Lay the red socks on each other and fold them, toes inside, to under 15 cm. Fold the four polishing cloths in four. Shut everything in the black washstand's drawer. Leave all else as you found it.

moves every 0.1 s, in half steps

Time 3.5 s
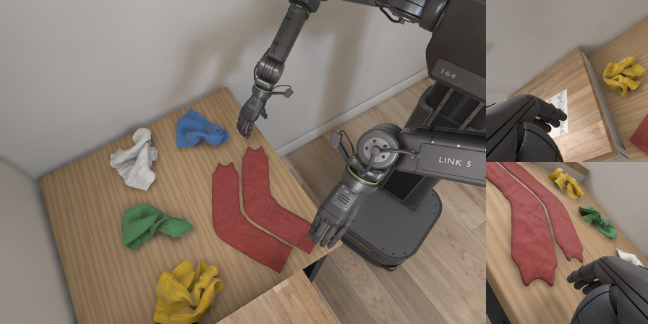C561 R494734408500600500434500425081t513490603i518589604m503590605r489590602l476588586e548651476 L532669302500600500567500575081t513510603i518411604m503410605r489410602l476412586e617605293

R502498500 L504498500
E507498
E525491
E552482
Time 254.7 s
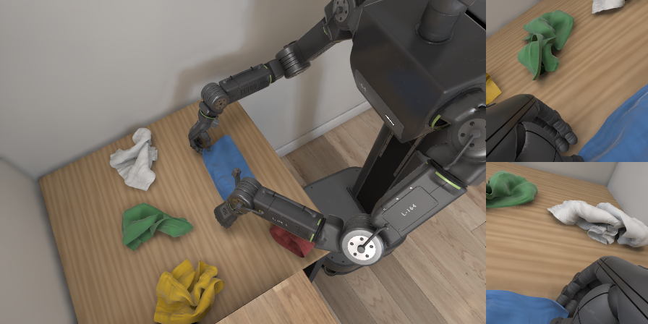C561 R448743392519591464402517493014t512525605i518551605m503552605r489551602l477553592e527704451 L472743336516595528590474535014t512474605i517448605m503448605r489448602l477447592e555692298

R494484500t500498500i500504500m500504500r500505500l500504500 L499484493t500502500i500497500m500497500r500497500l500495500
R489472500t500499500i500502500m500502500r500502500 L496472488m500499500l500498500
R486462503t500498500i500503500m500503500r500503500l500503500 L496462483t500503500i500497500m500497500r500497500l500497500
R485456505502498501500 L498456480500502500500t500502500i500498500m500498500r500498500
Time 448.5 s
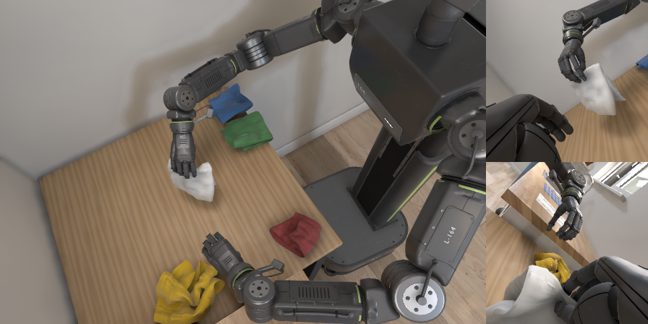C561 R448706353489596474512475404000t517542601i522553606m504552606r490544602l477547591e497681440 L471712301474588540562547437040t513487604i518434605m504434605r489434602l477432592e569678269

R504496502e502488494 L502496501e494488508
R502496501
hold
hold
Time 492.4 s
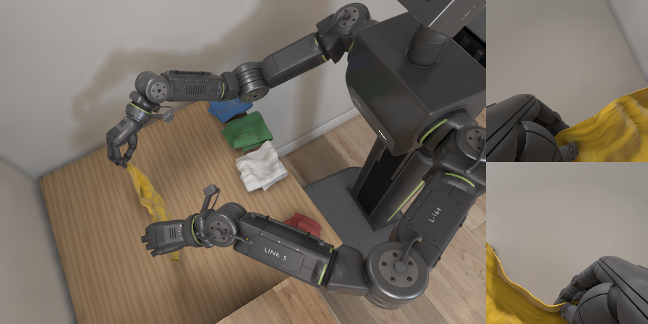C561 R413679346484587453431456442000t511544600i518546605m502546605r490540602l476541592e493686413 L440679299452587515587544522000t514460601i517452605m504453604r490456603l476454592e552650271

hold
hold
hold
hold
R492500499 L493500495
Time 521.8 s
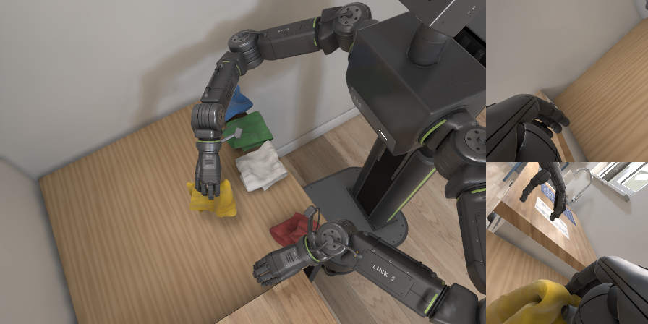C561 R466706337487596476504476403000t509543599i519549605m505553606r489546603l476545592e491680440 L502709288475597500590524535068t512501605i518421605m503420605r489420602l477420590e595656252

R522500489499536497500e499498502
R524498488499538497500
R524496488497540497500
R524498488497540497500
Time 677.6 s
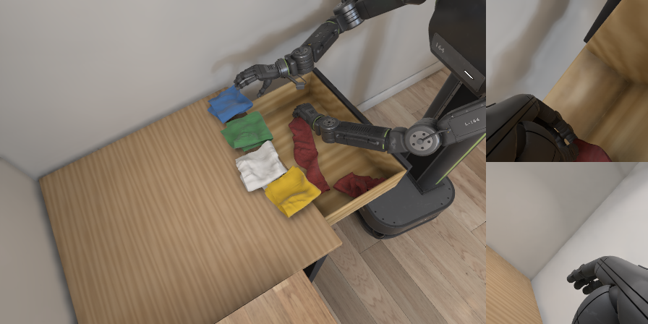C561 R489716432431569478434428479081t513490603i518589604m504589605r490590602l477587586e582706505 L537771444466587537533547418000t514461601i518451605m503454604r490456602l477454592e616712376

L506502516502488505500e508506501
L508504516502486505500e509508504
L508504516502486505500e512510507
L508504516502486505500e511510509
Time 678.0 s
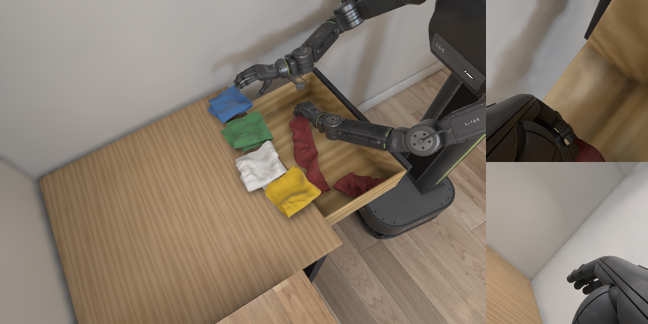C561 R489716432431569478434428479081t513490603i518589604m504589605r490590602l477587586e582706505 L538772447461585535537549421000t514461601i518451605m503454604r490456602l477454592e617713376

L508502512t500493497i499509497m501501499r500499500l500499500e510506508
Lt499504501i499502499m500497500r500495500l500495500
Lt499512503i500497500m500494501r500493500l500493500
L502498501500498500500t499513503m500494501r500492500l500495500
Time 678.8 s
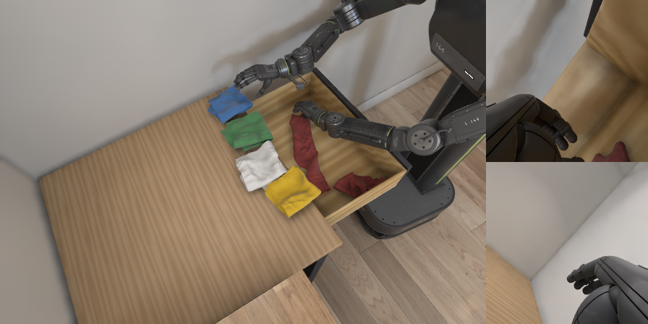C561 R489716432431569478434428479081t513490603i518589604m504589605r490590602l477587586e582706505 L538773448459585534540550423018t513476605i518446605m503445605r490446602l477444592e618714377

Lm500498500
Lt500502500i500498500m500498500r500498500l500498500
Lt500504500i500496500m500497500r500496500l500497500
Lm500497500
hold
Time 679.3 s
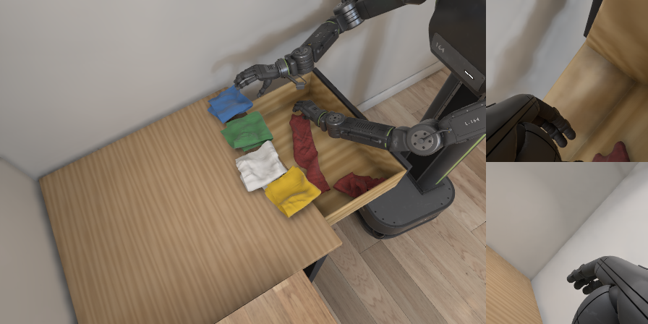C561 R489716432431569478434428479081t513490603i518589604m504589605r490590602l477587586e582706505 L538773448459585534540550423025t513480604i518442605m503442605r490441602l477440592e618714377

Lt500502500i500498500m500498500r500498500l500498500
Lt500504500i500497500m500496500r500496500l500496500
Li500497500
hold
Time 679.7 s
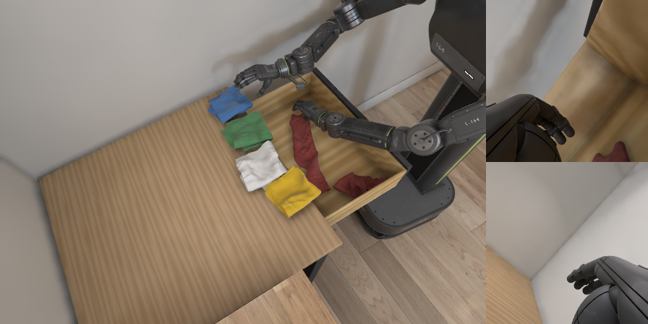C561 R489716432431569478434428479081t513490603i518589604m504589605r490590602l477587586e582706505 L538773448459585534540550423033t512484604i518438605m503438605r489437602l477436592e618714377

hold
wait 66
L499482487499512493500t500502500i500498500m500499500r500499500l500498500
L494468472496524483500t500503500i500497500m500497500r500497500l500497500
L492456458493532475500
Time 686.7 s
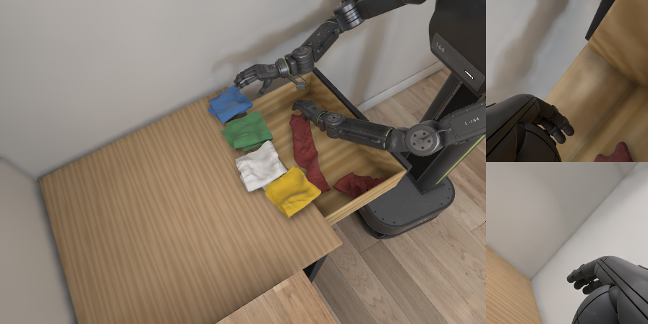C561 R489716432431569478434428479081t513490603i518589604m504589605r490590602l477587586e582706505 L538771447463586535537548421036t512485604i518436605m503436605r489436602l477434592e616712374

L493452449492534473500t500502500i500498500l500498500
L497448440487526475500m500499500r500499500
L500448431483518478500t500502500i500498500m500498500r500498500l500498500
L505448426480512481500
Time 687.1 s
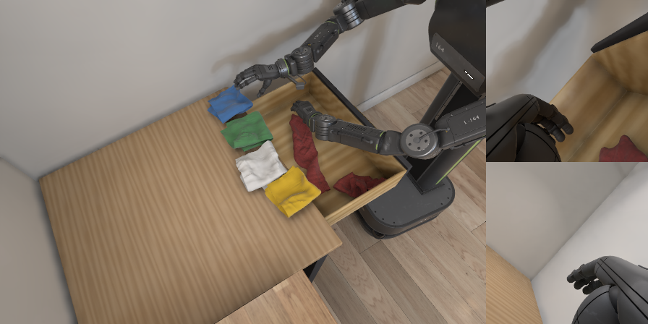C561 R489716432431569478434428479081t513490603i518589604m504589605r490590602l477587586e582706505 L537764438481592534531538413040t512487604i518434605m503434605r489434602l477432592e608703365

L506450422479508483500e466434425
L506450422479508483500e470430431
L509452421479506483500
L516458416481498483500
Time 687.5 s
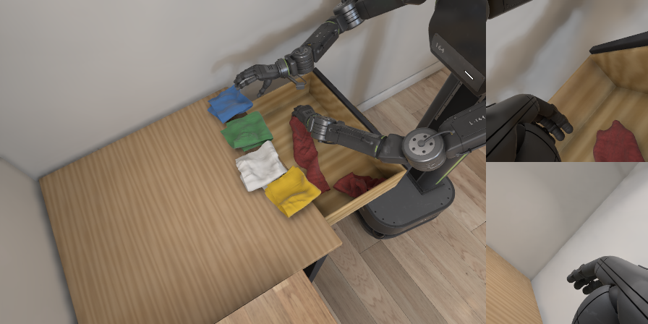C561 R489716432431569478434428479081t513490603i518589604m504589605r490590602l477587586e582706506 L538756426491597524530525408043t512488604i518433605m503433605r489432602l477431592e603693353

L523466408485488483500
L530472402487482484500
L533474399488478482500e516444416
L533476399488478482500e518440421
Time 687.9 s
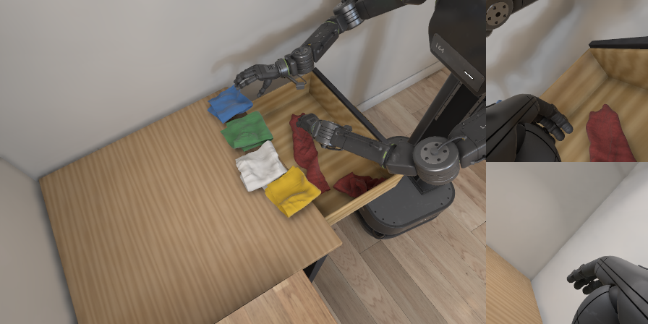C561 R489716432431569478434428479081t513490603i518589604m504589605r490590602l477587586e582706506 L541752413497599516537516409043t512488604i518433605m503433605r489432602l477431592e604684340

L536478402490476483500
L541486417490472487500
L546492435491468490500
L552498448491464490500
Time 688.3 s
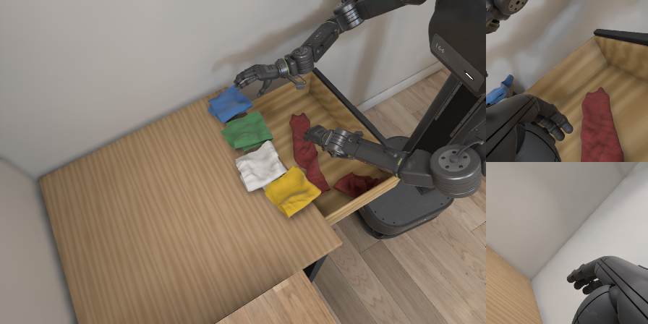C561 R489716432431569478434428479081t513490603i518589604m504589605r490590602l477587586e582706506 L548749397504599510553506415043t512488604i518433605m503433605r489432602l477431592e607674329

L553500455493462491500e506430470
L557500456493462491500e512446470
L558500459493462491500
L558500459495462491500
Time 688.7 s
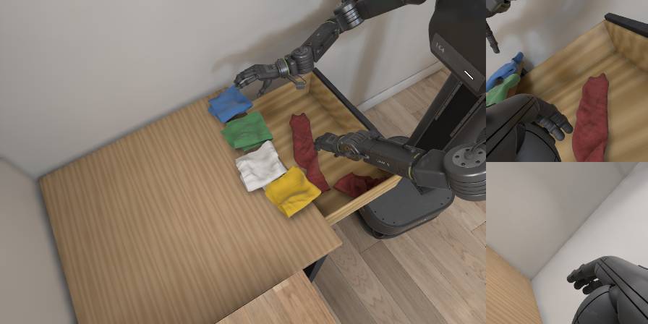C561 R489716432431569478434428479081t513490603i518589604m504589605r490590602l477587586e582706506 L556749390507600506569500427043t512488604i518433605m503433605r489432602l477431592e609664323

L555502460494462493500
L554502459494462493500
L552502459492462492500
L554502468489462489500
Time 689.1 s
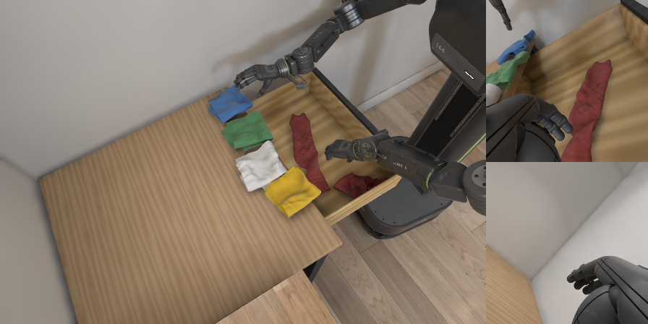C561 R489716432431569478434428479081t513490603i518589604m504589605r490590602l477587586e582706506 L565750383510599505582495443043t512488604i518433605m503433605r489432602l477431592e618668315

L556504480488462486500
L555504488487464484500
L555504493488464482500
L557504493487464479500e503506499
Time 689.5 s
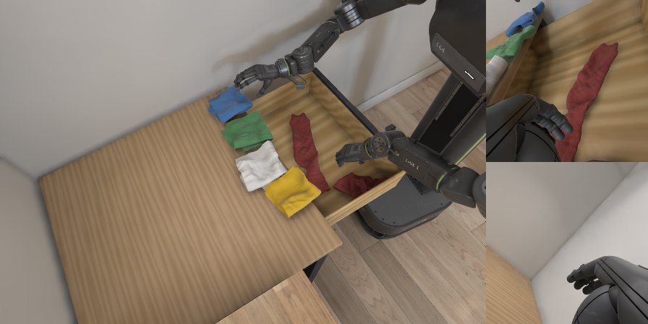C561 R489716432431569478434428479081t513490603i518589604m504589605r490590602l477587586e582706506 L573751380517598501591484462043t512488604i518433605m503433605r489432602l477431592e623672312

L557506493487464479500
L557506493487464479500
L557506493487464479500
L557506493487464479500
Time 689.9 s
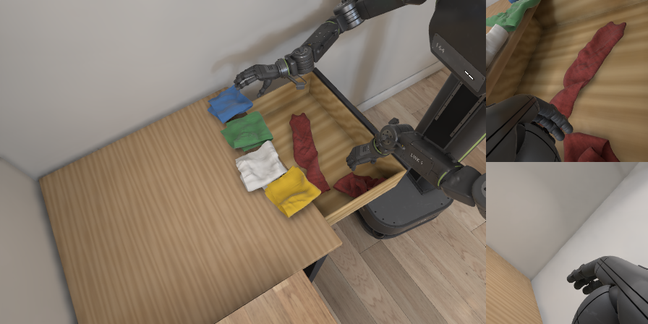C561 R489716432431569478434428479081t513490603i518589604m504589605r490590602l477587586e582706506 L581751379527596500594474479043t512488604i518433605m503433605r489432602l477431592e623673312

L555506493489466480500e491498507
L541504495491476485500
L525500497495486491500
hold
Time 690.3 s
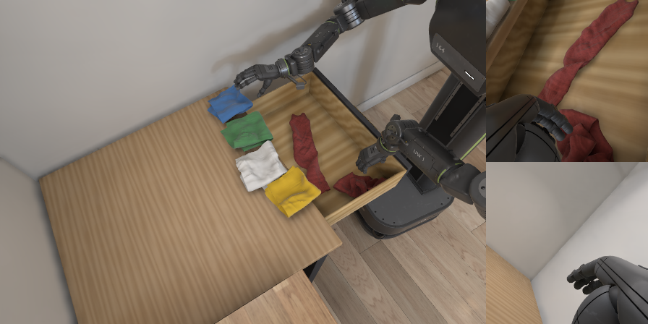C561 R489716432431569478434428479081t513490603i518589604m504589605r490590602l477587586e582706506 L590752378537593500593463498043t512488604i518433605m503433605r489432602l477431592e622673313

hold
hold
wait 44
L501502498499498502500t500499500r500501500l500499500
L498516495497492512500i500501500m500501500l500501500
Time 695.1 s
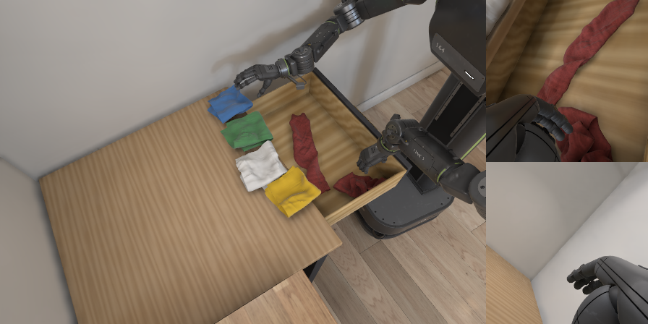C561 R489716432431569478434428479081t513490603i518589604m504589605r490590602l477587586e582706506 L590752378537593500593463499043t512488604i518433605m503433605r489432602l477431592e622673313

L493530491493484521500t500498500i500502500m500502500r500502500
L490542487491478531500t501495500m500501500l500502500
L488546486490474535500t500498500i500502500m500502500r500502500l500500499
L486548486490472539500t500496500i500502500m500501500r500502500l500502500
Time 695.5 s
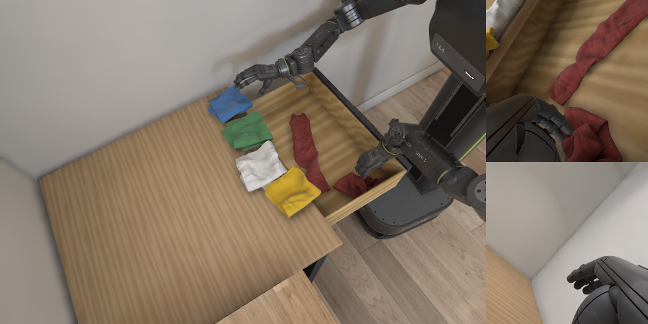C561 R489716432431569478434428479081t513490603i518589604m504589605r490590602l477587586e582706506 L588758376525597499596475510038t513485604i518435605m503434605r489434602l477432592e624679314

L486550486490472539500t501491499i500505500m500503500r500503500l500503500
L488550486490474539500t500499500i500501500m500500501r500502500e515558521
L490548487491474537500t500493499i500504500m500503500
L493534491493482527500t499504500i500499500m500501500
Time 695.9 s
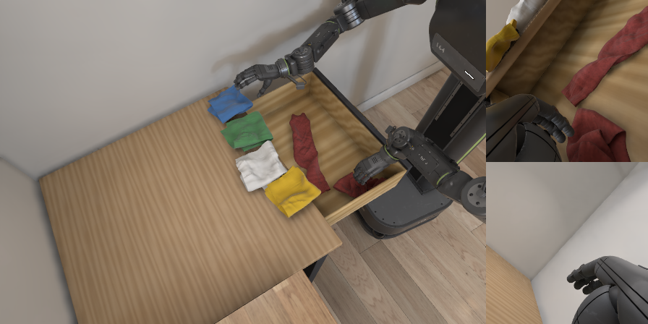C561 R489716432431569478434428479081t513490603i518589604m504589605r490590602l477587586e582706506 L585766374505600496597496525031t513480604i518438605m503436606r489437602l477435592e627689316

hold
hold
hold
L502500501
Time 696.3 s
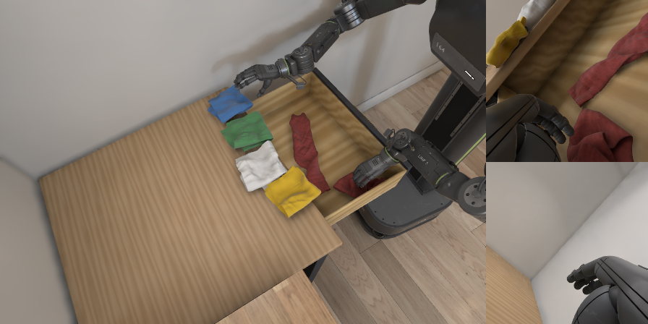C561 R489716432431569478434428479081t513490603i518589604m504589605r490590602l477587586e582706505 L584769373498600494596503529034t512483604i518437605m503437605r489437602l477435592e628692318

hold
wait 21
L503500499500498500500m500501500l500499500
L500506496501494492500i500501500l500501500
L497512492505490483500i499500500m500501500r500501500
